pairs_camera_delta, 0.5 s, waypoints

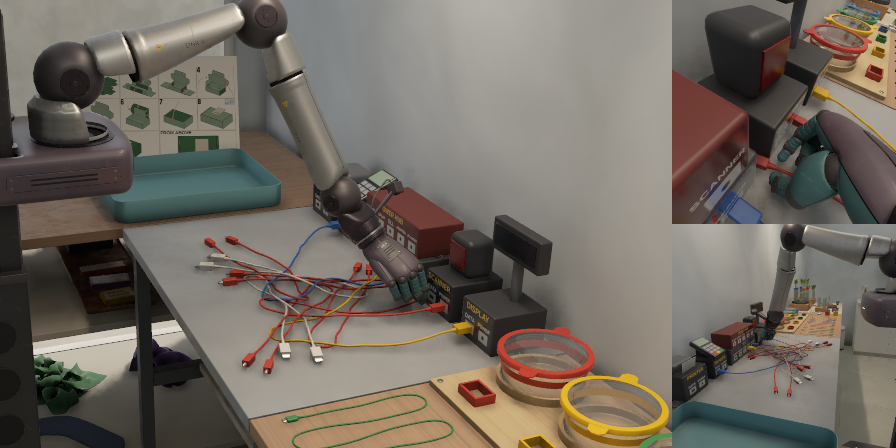R 150 136 1840, 30 77 56, 59 31 -75, 6, tips 16 32 123, 16 62 124, 6 44 73, -10 40 65, -21 39 59. Base. Camera 799, 4 -93 -36

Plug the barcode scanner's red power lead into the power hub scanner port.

position x=+0 y=+4 z=+2 rotation rx=+0.0 ry=+0.0 rz=-0.1 grip=+3 thumb thumb_x=-1 thumb_y=-2 thumb_z=+1 index index_x=-1 index_y=+2 index_z=+1 middle middle_x=+0 middle_y=+0 middle_z=+0 ring ring_x=+0 ring_y=+0 ring_z=+0 little little_x=+1 little_y=+0 little_z=+0
